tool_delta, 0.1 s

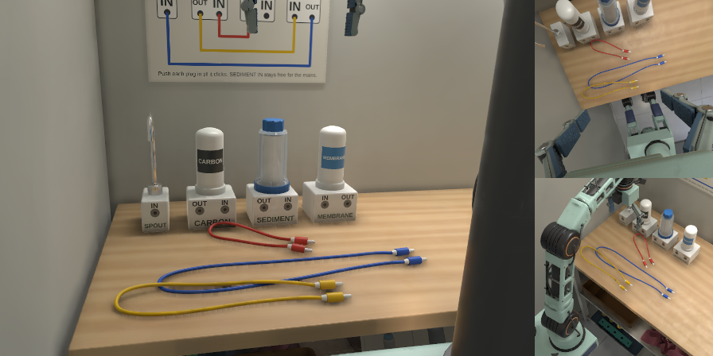R 52 -21 706, 0 100 0, 98 0 18, 138. Camera 382, 1 27 96, 100 -2 0

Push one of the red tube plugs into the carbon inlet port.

R501500503499500500500
